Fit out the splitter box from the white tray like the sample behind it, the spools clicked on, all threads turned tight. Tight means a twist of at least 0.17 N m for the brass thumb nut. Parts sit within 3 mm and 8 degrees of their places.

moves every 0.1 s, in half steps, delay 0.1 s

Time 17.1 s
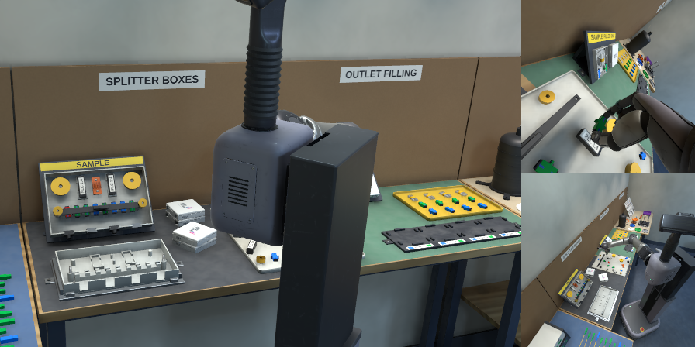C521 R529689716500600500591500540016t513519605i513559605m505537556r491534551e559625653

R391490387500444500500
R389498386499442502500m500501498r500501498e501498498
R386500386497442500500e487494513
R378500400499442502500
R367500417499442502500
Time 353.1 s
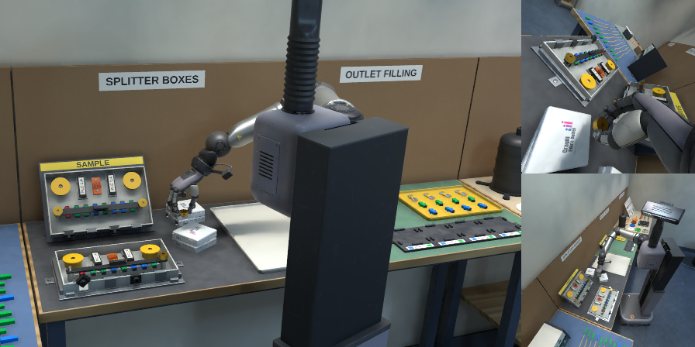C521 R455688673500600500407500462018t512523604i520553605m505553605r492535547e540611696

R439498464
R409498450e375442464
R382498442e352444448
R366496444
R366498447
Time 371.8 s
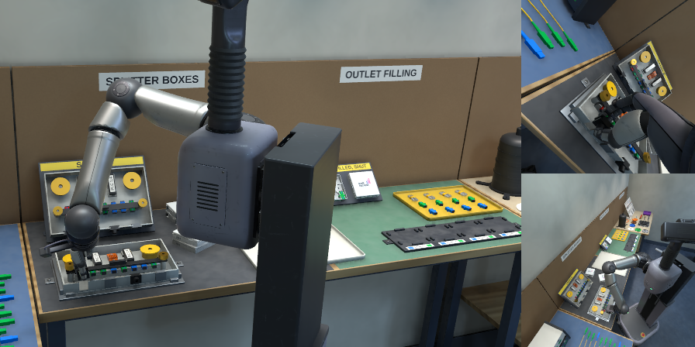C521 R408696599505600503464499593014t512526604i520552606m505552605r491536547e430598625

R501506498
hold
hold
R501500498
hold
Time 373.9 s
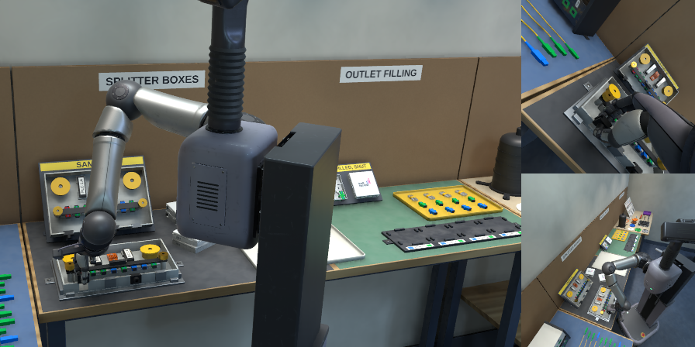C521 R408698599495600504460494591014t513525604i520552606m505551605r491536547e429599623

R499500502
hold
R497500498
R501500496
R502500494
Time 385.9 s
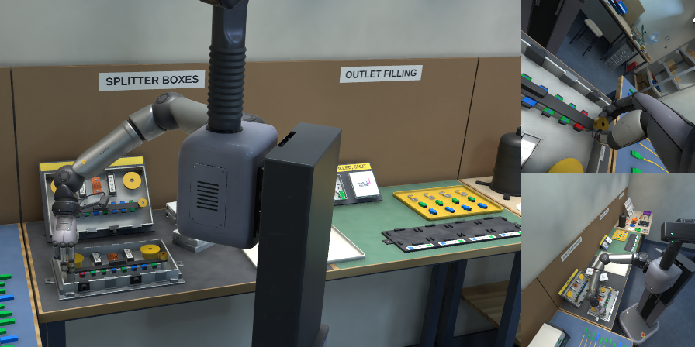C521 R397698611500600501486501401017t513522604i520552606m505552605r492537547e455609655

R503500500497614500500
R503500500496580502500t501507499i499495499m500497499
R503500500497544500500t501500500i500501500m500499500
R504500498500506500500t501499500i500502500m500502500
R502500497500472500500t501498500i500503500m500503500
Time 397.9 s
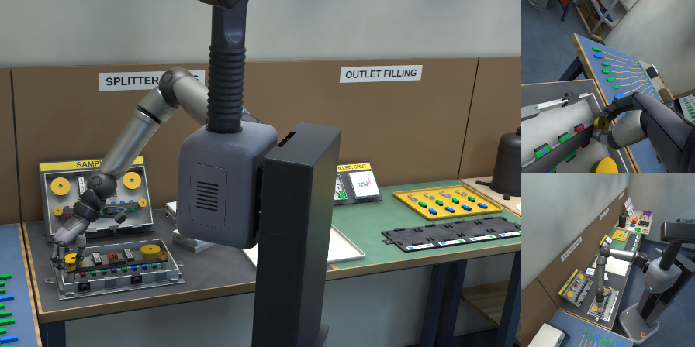C521 R397698612500600500429500430018t513523604i521554605m505554605r492534553e454598653

R500498497500532500500r500500498
R499498494500562500500r500500498
R499498494500598500500r500500498e454454448
R500498497500624500500
R500498500501640498500t503514496i499493498r500500498e438474427
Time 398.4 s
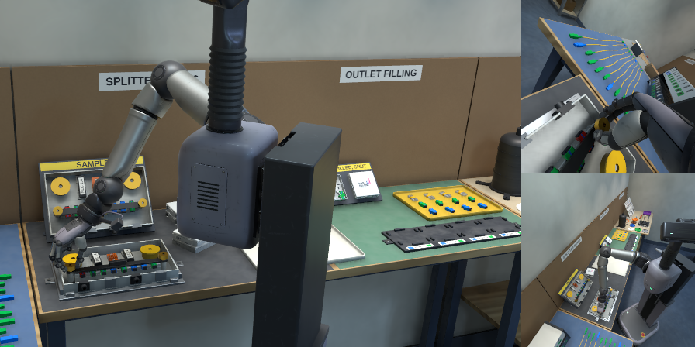C521 R397698611500600499404499473018t510522604i520552605m505554605r492534550e447591646

R502498501503646500500
R503498500503648500500e441510430
R503498500503648500500t504515496r500501498
R501498498501646498500
R502498497501646498500
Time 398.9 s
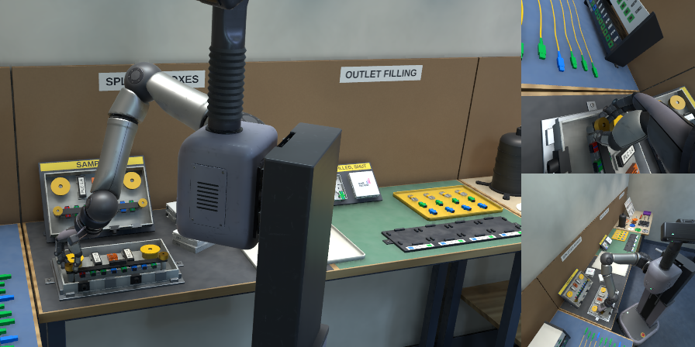C521 R397698612499600500431500572018t511522604i520552605m505554605r492535548e435593632

R504498495500646500500e469550465
R502498494500648500500t504515496r500501499
R502498494498648499500
R502498494498646499500
R502498494498646499500
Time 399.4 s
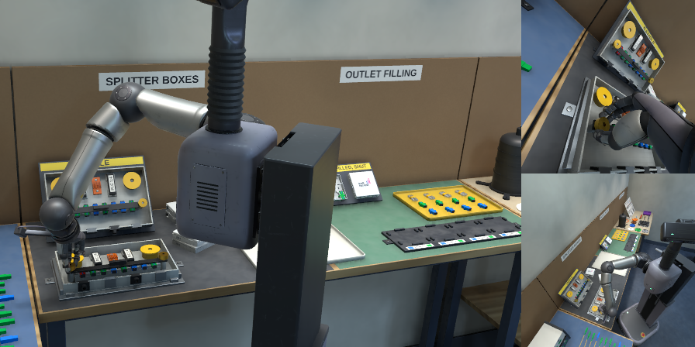C521 R397698612500600500532500595018t511523604i520553605m505554605r492536546e430604626

R501498496500646500500
R501498496500646500500
R501500496500644500500t504513496i498491497
R500500497499644502500
R500498497499646502500
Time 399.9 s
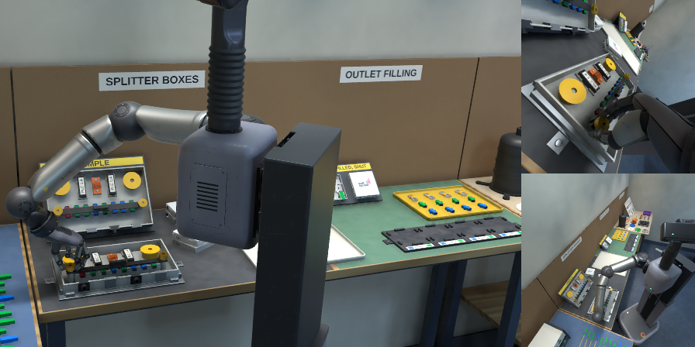C521 R397698611500600500599500517018t513524604i520554606m505555605r492536546e431614628

R501498498499646502500
R501498498498646499500
R501498498498646499500
R500498500500646500500
R500498500500646500500
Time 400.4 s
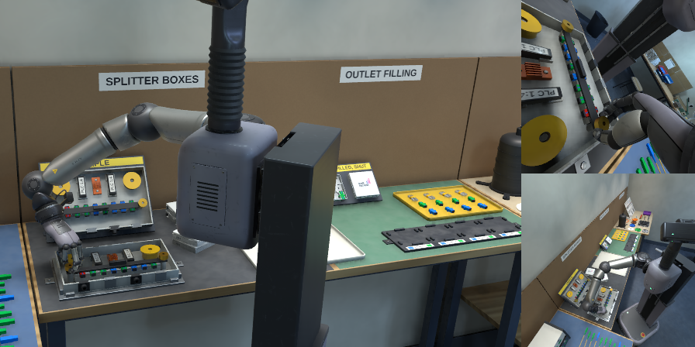C521 R397698611500600500561500421018t513524604i520554606m505554605r492536546e441616643

R501498498500646500500
R501498498500646500500
R501498498500646500500
R501500496499646502500t501513496i498490497
R501498496499638502500
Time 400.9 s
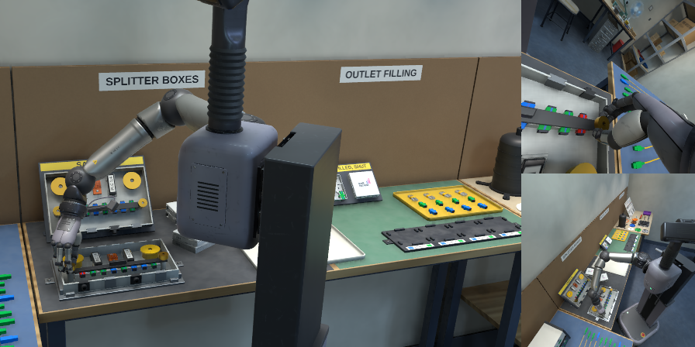C521 R397698611501600501459502409018t513523604i520553606m505554605r492536546e456608656

R501498496498616503500
R501496498498584503500t502508498i499495499m500497499
R500498503499550502500t502502500i500501500m500499500
R502498501500514500500t502500500i500503500m500501500
R501498498500476500500t502498500i500503500m500503500
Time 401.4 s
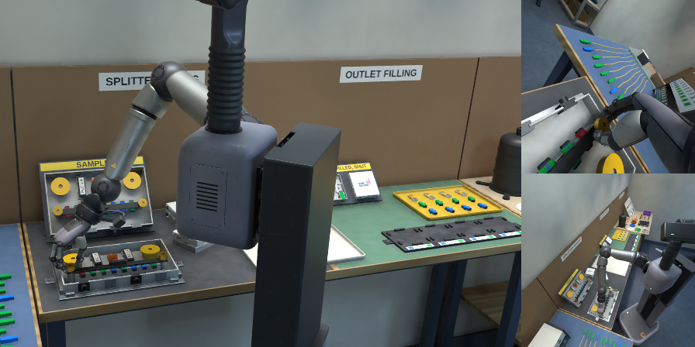C521 R397698611500600499416500446020t511522604i520554606m505555605r492536546e450593649

R500500497501442498500t501497500i500504500m500504500
R500500500503408500500t501495500i500507500m500506500r500499501e561602559
R499498507503386502500t501495500r500499504
R499496507502370501500r500497505
R500496503497364500500t500499500m501501500r500498505
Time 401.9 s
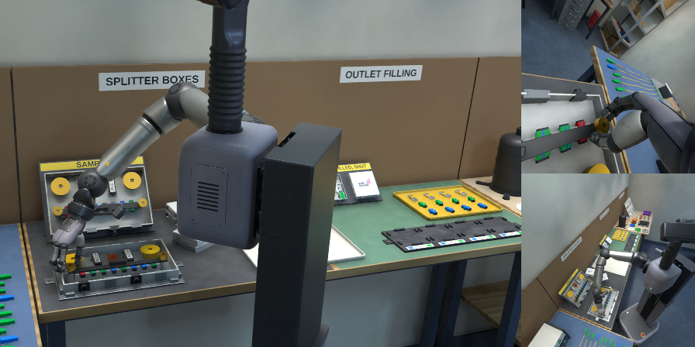C521 R397698612500600501466501406033t513516604i520561605m505561605r492534550e457611657

R500496497498360499500t500501500r500499505
R499498494498358499500
R501498496498358499500r500501503
R501498496498360499500
R502496497500360500500
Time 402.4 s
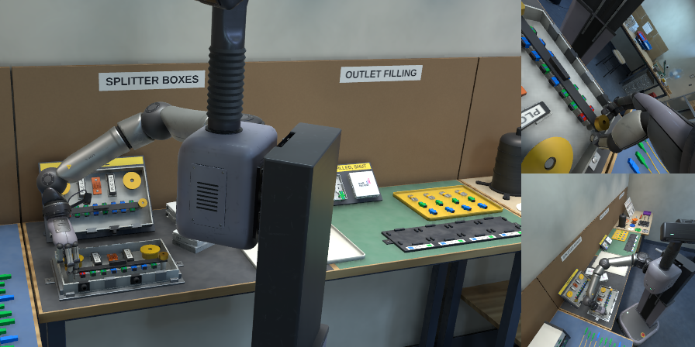C521 R397699612500600500563500423032t513517604i520562605m506561605r492534555e442618643

R502496497501360498500e438494417
R502496497503360500500
R500496497501360498500
R501498496501360498500
R500498497500360500500
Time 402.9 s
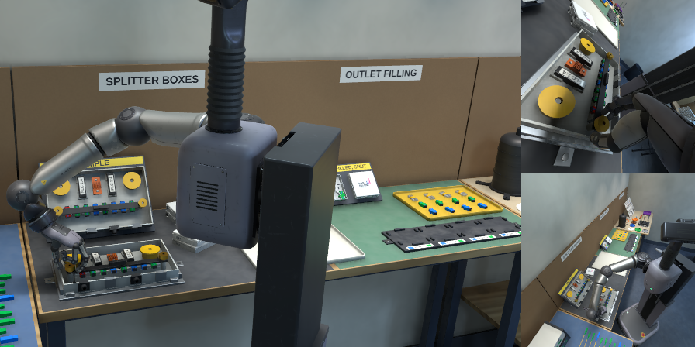C521 R397698611500600500599500515032t513517604i520562605m506561605r492534555e431616629

R501498498500360500500
R501498498500360500500
R502498497500360500500
R502498497502360501500
R504498498502362501500
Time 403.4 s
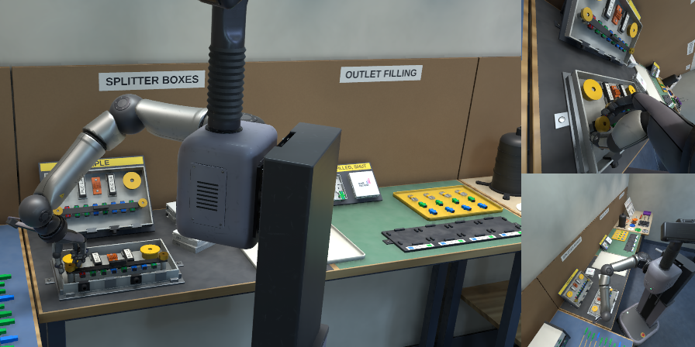C521 R397698611500600500537501593032t513517604i520562605m506561605r492534555e430606627

R504498498501362498500
R502498497501362498500
R501498498500360500500
R501498498500360500500
R504498498500360500500
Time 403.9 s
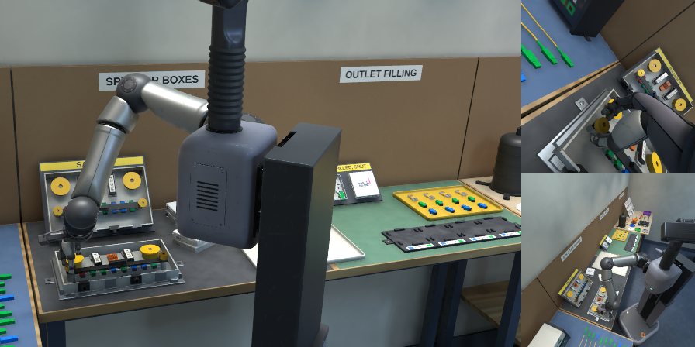C521 R397698611500600500439500579032t513517604i520562605m506561605r492534555e435595632

R502498497500360500500
R502498497500362500500
R502498497500360500500
R502498497500360500500
R503498500500360500500
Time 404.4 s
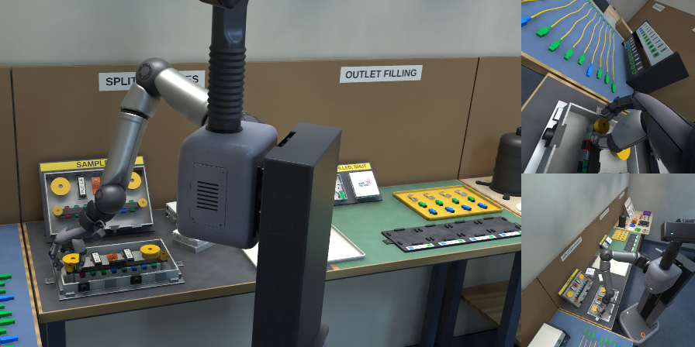C521 R397698611500600499401500488032t513517604i520562605m506561605r492534555e445590643

R503500502500368500500t500504500i500494500m500495500
R502500507502388501500
R501500508502416501500t499504500i500494500
R499498504502452501500t499503500i500494500m500495500
R500498500500478500500t500503500i500494500m500495500
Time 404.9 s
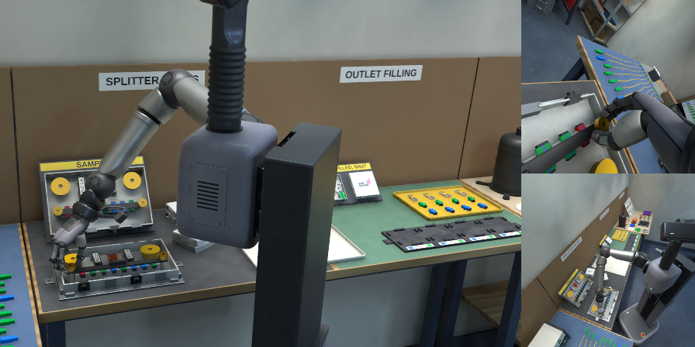C521 R397698611500600500435500424023t513521604i520556606m506557605r492534555e454598653

Rt500503500i500499499m500495500
Rt500501500i499497499m500499500
Rt501506499i499495499m500498499r500500499
R501500498500502500500t501509498i499492499m499496498r500500497
R500500497500518500500i499493498
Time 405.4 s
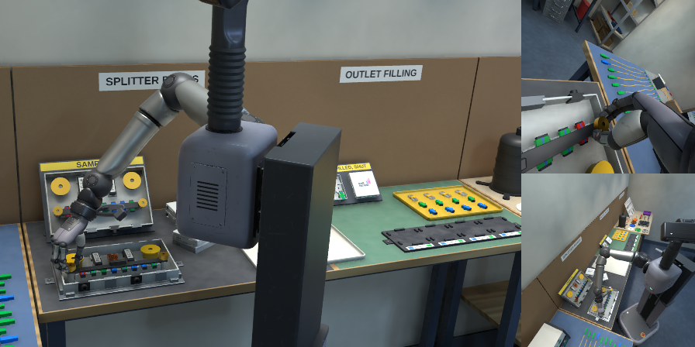C521 R397698611500600500439500421019t513522604i520554606m505554605r492534554e455601655

R500500497500540500500t501510498i499492498m500494498
R499498494500576500500r500500498
R499498494500608500500t501511497r500500498e451440446
R500498497500630500500t502512497r500500498
R502500501501640498500t504515496r500500498
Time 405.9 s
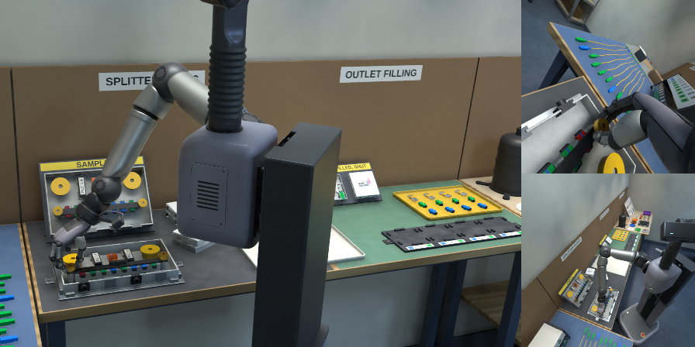C521 R397698611500600498406499466018t510521604i520551606m506553605r492534551e448592647

R503500502503642500500t505517495m499495498r500500498
R504500501503644500500i499494498r500500498
R504500498503644500500t504515496r500501498e446518434
R502498497501644498500
R502500497501644498500
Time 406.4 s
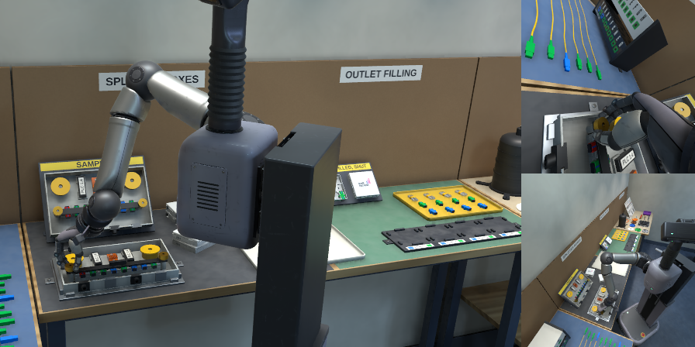C521 R397698611499600500424500565018t512522604i521552606m505553605r492535548e436592632

R501500496501644498500
R502500494500644500500i498492497r500501499
R502498494498642499500
R501498493498642499500
R501500493498642499500
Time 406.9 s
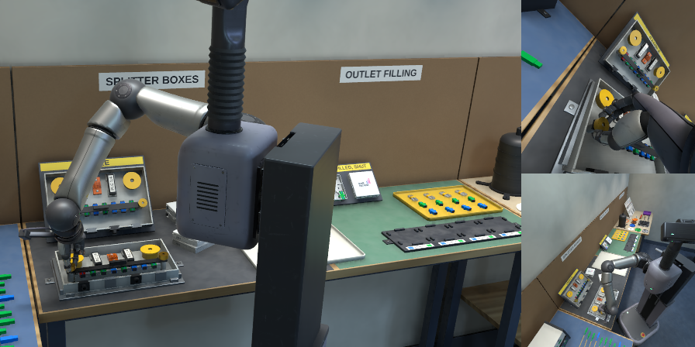C521 R397698612500600500519500598018t512522604i520552606m505553605r492536547e430602626

R501500493500642500500
R499500494499644502500
R501500496499644502500
R500500497499642502500
R500500497498642499500
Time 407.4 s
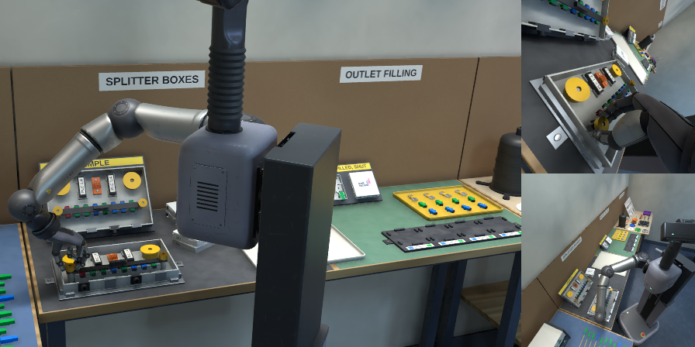C521 R397698611500600500595500532017t513523604i520553606m505554605r492536547e430613627

R498498499498642499500
R498500499500642500500
R498500499500642500500
R498498499500626500500
R498498499500602500500
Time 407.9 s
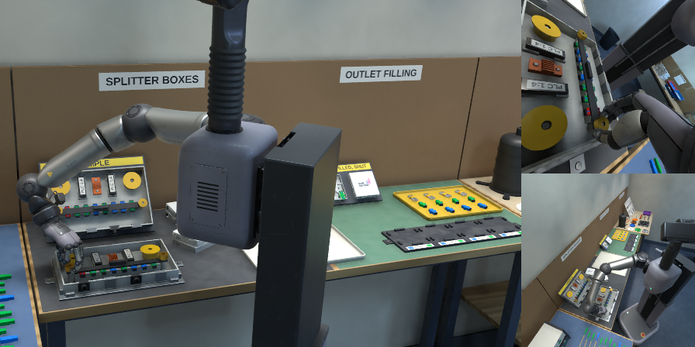C521 R397698611500600500576500435017t513523604i520553606m505554605r492536547e438616639

R498498499500568500500
hold
hold
Rt500513496i498490497m500493497
hold
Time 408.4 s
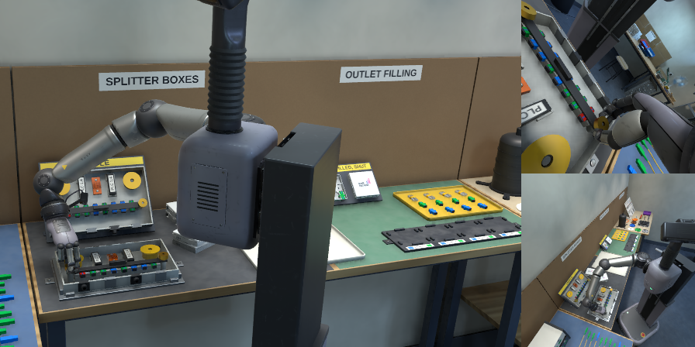C521 R397698611501600500553499415017t513523604i520553606m505554605r492536547e442615644

hold
R500500497502514501500t501516496i498489497m500492497
R498500496502532501500t502520493i498486495m500490496
R498498496502556501500t502521493
R497498498500574503500
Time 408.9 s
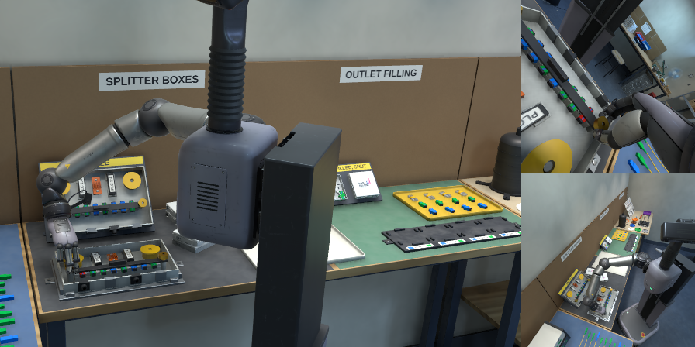C521 R397698611501600500538500408017t513523604i521552606m505553605r492536547e445615647

R498498499500586503500
R498498499500592503500
R498498499500594500500t502522492
R498498499500594500500
R498498499500594500500
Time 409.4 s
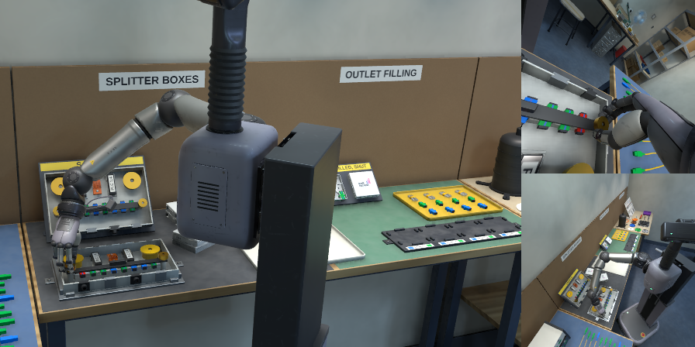C521 R397698611501600500473500404016t512523604i521552606m505553605r492536547e455610655

R500498497500592503500
R500498497500578503500
R498498499500560503500
R498498499500538500500
Rt508522492i497489496m500489495
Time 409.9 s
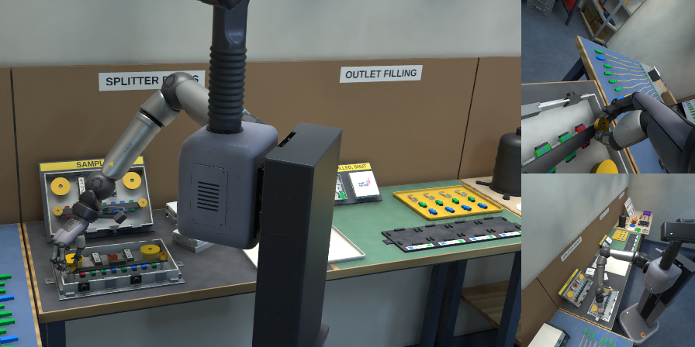C521 R397698611500600499428500431016t508523604i521551605m505553605r492536547e454599654

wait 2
Rt510522492m499490496
hold
R501498498t505512497i498494498m500495498
Rt499500500i500499500m501500500
R501498498502496501500t500499500i500501500m501502500
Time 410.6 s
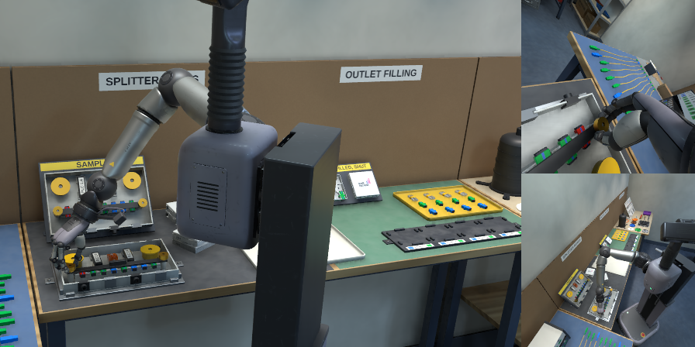C521 R397698611500600499426500433018t508522604i521552606m506554605r492536547e454598653

R501498498502488501500t500498500i500503500m500503500
R500500497500468500500t501497500i500504500m500503500
R500500497500444500500t502494500i500510500m500506500r500499502
R500500500500422500500t504494500i499508500m499505500r500499504
R502498501500412500500t504497500m499504500r500499504
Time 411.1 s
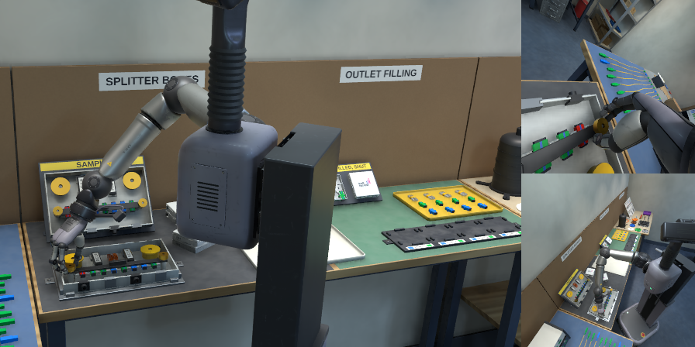C521 R397699611500600500448500415032t510516604i521561606m506560605r492535549e457606656

R500498500500420500500t503507501i499493500m499495500r500499507
R500498497500440500500t502506501i499494500m500495500
R501498496500464500500t501506500i499493500m500495500r500499504
Rt500506500i500493500m500495500
Rt500501500m500495500
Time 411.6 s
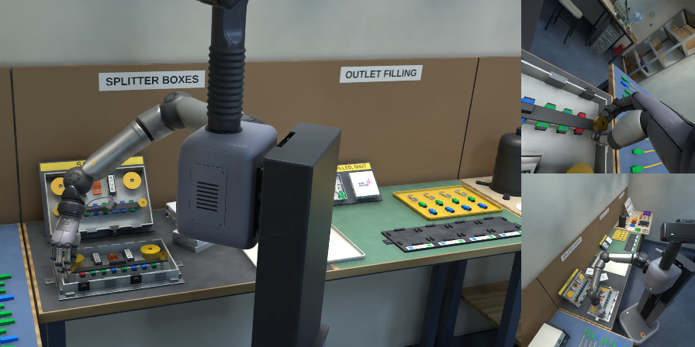C521 R397698611500600500486500401022t513521605i520554606m505555605r492534556e455613655

R501498498i500498500m500495500
R501500498500504500500t501507498i499494498m500498499
R501500498500510500500t502519495i498490497m500494497r500500498
R501498498500518500500t503528490i498485495m499490495
R501498498500528500500t504530488i497484494m499488494r500500497
R501498498500534500500i497483493m499488494
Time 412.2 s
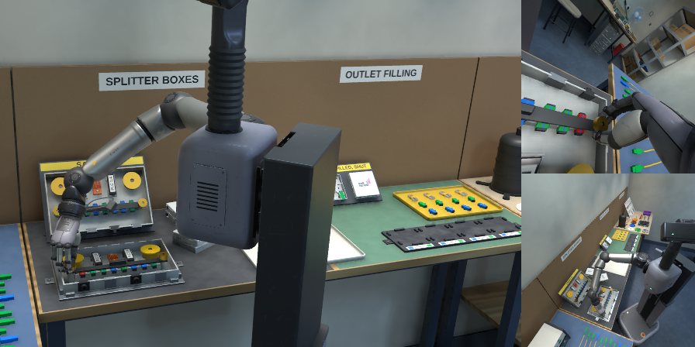C521 R397699611500600500480500402016t511523604i521552606m505552605r492534554e456612656

R501498498500538500500r500500498
R501498498500540500500t507525491i497484494m500490496r500500498
R501498498500540500500t508520494i496487496m500492497r500500498
R501498498500540500500t509521493i496487495r500500498
R501498498502540501500t510524491i496485494m500489495r500500498
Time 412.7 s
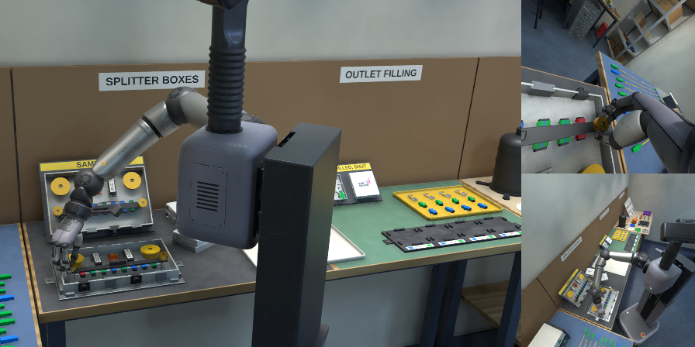C521 R397699611500600499453500412016t508523604i521551606m505552605r492534551e458608657

R500498497502540501500t510527489m500488494r500500498
R500498497500540500500t510529489i496485494m499487494r500501498
R500498497500536500500t511529489i495485494
R501498498500530500500
R500498497500520500500t513529488r500501499
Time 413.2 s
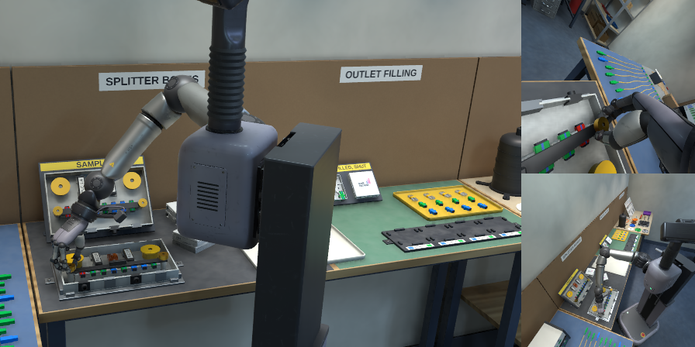C521 R397699611500600500431500428015t508523604i521550606m504552605r492535548e455600654

hold
R500498500
hold
Rt514529488r499501499
hold
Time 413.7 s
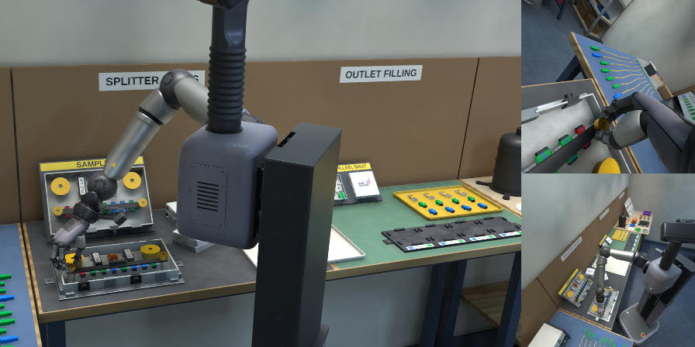C521 R397699611500600499426499432015t508524604i521551606m504552605r492536547e454599654

hold
hold
Rt514529488i496483493
hold
hold
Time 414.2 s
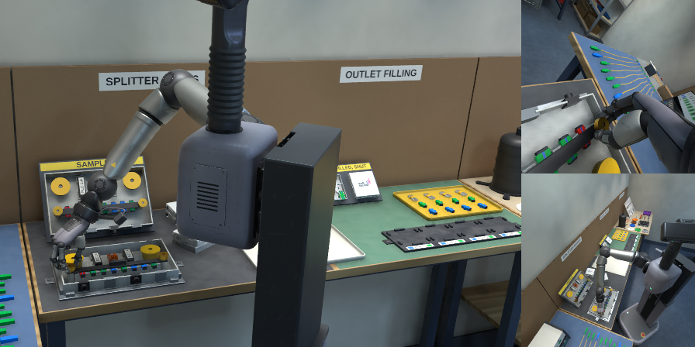C521 R397699611500600499427500432016t510523605i520551606m504552605r491536546e454599654

Rt506516496i498491497m500493497
Rt498500500i501500500m501500500
R498498499502494501500t498499500i501501500m500501500
R498498499501482498500t499498500i500503500m500503500
R498500499501458498500t500497500i500504500m499504500
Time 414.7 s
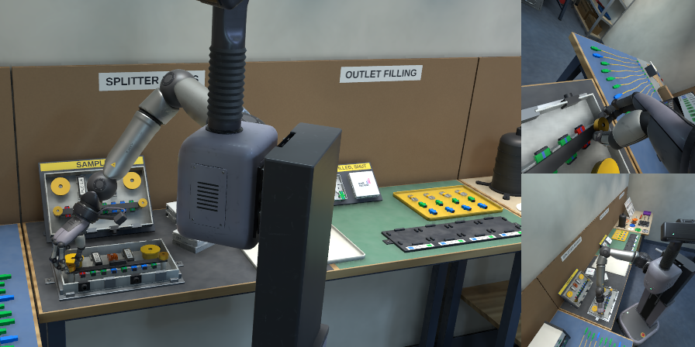C521 R397698611500600500429500429020t510521605i521553606m504554605r491536546e455600654

R500500500500432500500t501494499i500510499m500508500r500499502
R500500503500416500500t502494499i499509499m501506500r500499504
R502498501499412502500t503508500i499495500m502495500r501498509
R501496498499430502500t502507500i499495500m501495500
R501498496500452500500i500494500m500494500
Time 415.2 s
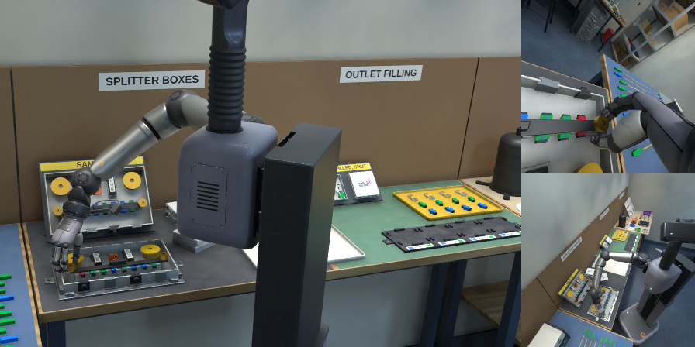C521 R397698612500600500476500403022t512521605i520556606m505556606r492534554e457613656

R500498497500476500500t500506500i500497500m500494500
Rt500501500
Ri500497499m500499499
Rt501511496i499493497m500495497r500500499
R501500498500506500500t502522492i498489496m499491495r500500497
R501498498500514500500t503528488i498486495m499487494
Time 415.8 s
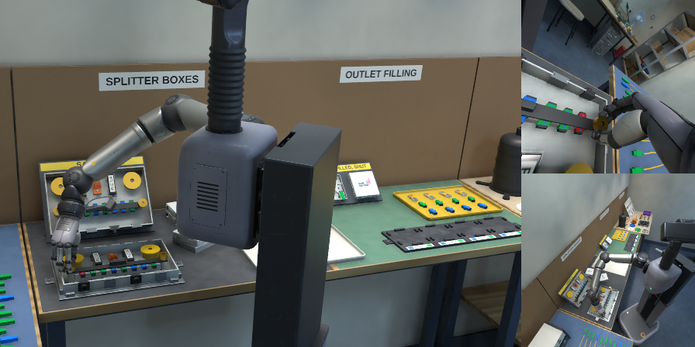C521 R397699611500600500486500401018t513523604i520554605m505553605r492534555e456614655

R501498498500524500500t502527489
R500498497500532500500t503526490r500500498
R500498497500536500500i497486495r500500498
R500498497500538500500r500500498
R500498497502540501500
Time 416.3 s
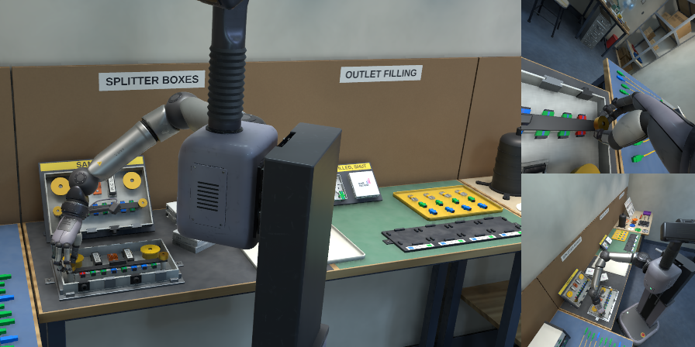C521 R397699612500600499467499406016t510524604i521553605m504553605r492534551e458612657

R500498497500540500500t507526489r500500498
R501498498500540500500t508523491i497488496m500490495
R501496498500538500500t508520494i497490497m501492497r500500498
R501498496500538500500t509522492i497488496m501491496r500501498
R501498496500538500500t510525490i497487495m500489495
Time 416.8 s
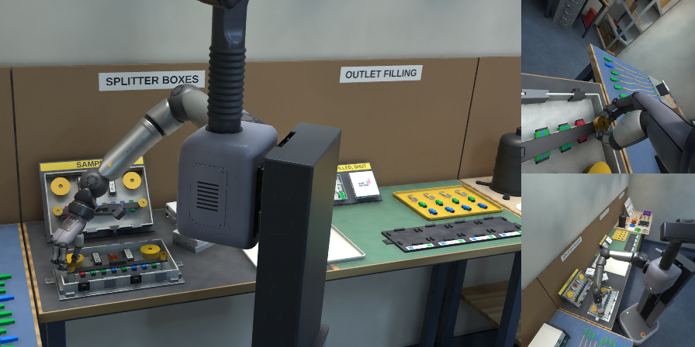C521 R397699612500600500441500419015t508525604i521553605m505552605r492534549e458606657

R502498497500534500500t511526489i497486495
R501498498503526500500t513526489m499488494r499501499
R501498498503516500500
hold
R501498498500504500500t516526489
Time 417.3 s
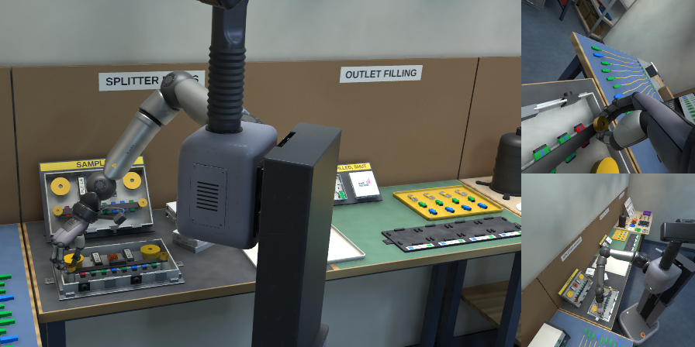C521 R397699611500600500427500432014t506525603i520553605m505552605r491536547e454599653

hold
hold
Rt514526489i498485494m499492497
Rt507514496i499492498m500497499
Rt499500500i500499500m500501500
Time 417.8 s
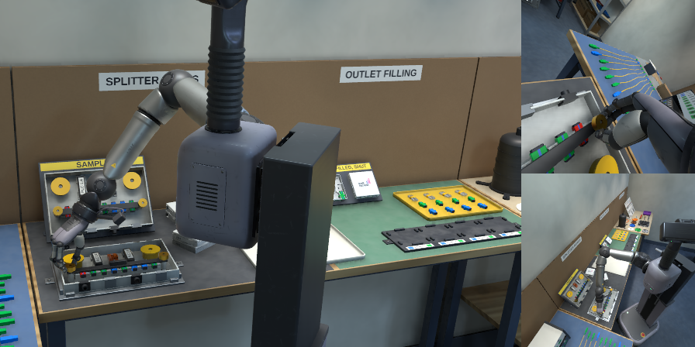C521 R396699612500600500426500433012t509526603i520553605m505547603r491536547e454599654

R505486494t499498500i499501500m501503500
R505468494t500497500i499503500m500503500
R508442499t501497500i499504500m500504500
R513416506t502493500i500508500m500509500r500499502
R527400521t503493501i500507500m500510501r500499504
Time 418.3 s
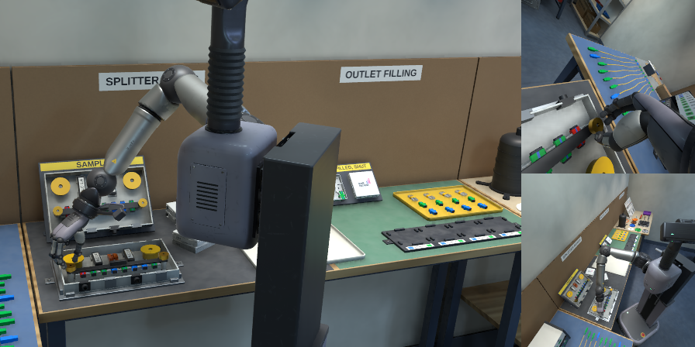C521 R397693612500600500426500433021t508521604i519557606m505553604r491536547e457592654

R547398540t503486500i500513499m500517501r500499504
R569408558t503488501i500512500m500515501r501499505
R588426570t502491500r501499504
R591448572r500499504
R584470565
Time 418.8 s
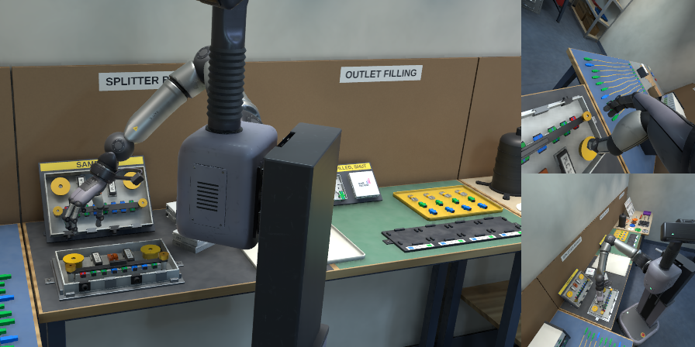C521 R410673623499600500426500433053t512507605i520573606m505572605r492534554e484584661

R565488550
R543496532
R525502517
R509506507
R503506502
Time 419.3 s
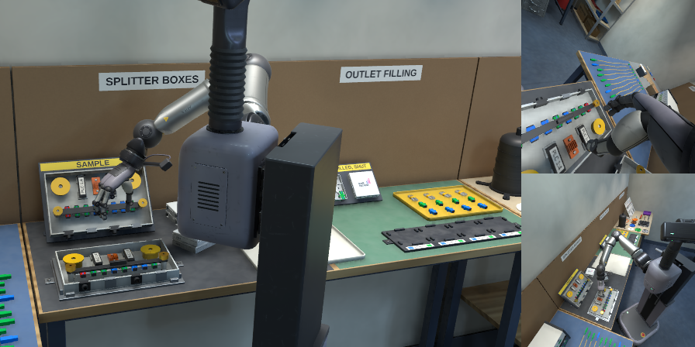C521 R421671632499600500426499433055t512506604i520573606m505573605r491534555e498589663

R500504500
hold
hold
R500500497
hold
